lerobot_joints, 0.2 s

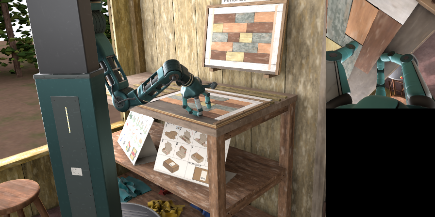R joints 101 18 109 51 -97 131, 116 -428 22, 22 -14 -97, -82 51 -26, 40, tips 0 -67 153, 8 5 145, -8 4 145. Torso joints 578. Base. Camera -1157 -704 452, 91 31 -29, 30 -95 -8
{"j1.pos": 101.4, "j2.pos": 17.7, "j3.pos": 109.2, "j4.pos": 50.6, "j5.pos": -96.6, "j6.pos": 131.1, "grip.pos": 27, "thumb_x.pos": 0.0, "thumb_y.pos": -66.6, "thumb_z.pos": 152.8, "index_x.pos": 7.9, "index_y.pos": 4.5, "index_z.pos": 144.9, "middle_x.pos": -7.5, "middle_y.pos": 4.3, "middle_z.pos": 145.0, "t1.pos": 578.0, "forward.pos": 0.0, "left.pos": 0.0, "turn_left.pos": 0.0}

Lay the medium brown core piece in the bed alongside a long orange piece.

{"j1.pos": 101.1, "j2.pos": 18.0, "j3.pos": 111.8, "j4.pos": 50.7, "j5.pos": -98.2, "j6.pos": 133.5, "grip.pos": 52, "thumb_x.pos": 0.0, "thumb_y.pos": -48.6, "thumb_z.pos": 152.8, "index_x.pos": 40.9, "index_y.pos": 23.5, "index_z.pos": 152.9, "middle_x.pos": -39.5, "middle_y.pos": 23.4, "middle_z.pos": 153.0, "t1.pos": 578.0, "forward.pos": -0.1, "left.pos": 0.0, "turn_left.pos": 0.0}
